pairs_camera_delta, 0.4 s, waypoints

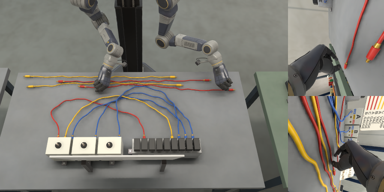R -266 -45 1373, -71 49 51, 23 84 -49, 7, tips 13 31 124, 15 62 125, 6 44 74, -10 40 66, -21 39 60. L 457 -52 1338, 71 49 52, 21 -84 50, 6, tips 15 -32 124, 16 -62 125, 6 -44 74, -10 -41 66, -21 -39 59. Base. Camera 1202, 0 -47 -88

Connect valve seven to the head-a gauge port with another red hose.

R: position x=-24 y=-15 z=-27 rotation rx=+0.0 ry=+0.1 rz=-0.1 grip=-2 thumb thumb_x=+3 thumb_y=+2 thumb_z=+0 index index_x=+0 index_y=+0 index_z=+0 middle middle_x=+0 middle_y=+0 middle_z=-1 ring ring_x=+0 ring_y=+0 ring_z=+0 little little_x=+0 little_y=+0 little_z=+0 | L: position x=+0 y=+1 z=+0 grip=-1 thumb thumb_x=+0 thumb_y=+1 thumb_z=+0 index index_x=+0 index_y=+0 index_z=+0 middle middle_x=+0 middle_y=+0 middle_z=-1 ring ring_x=+0 ring_y=+0 ring_z=+0 little little_x=+0 little_y=+0 little_z=+0
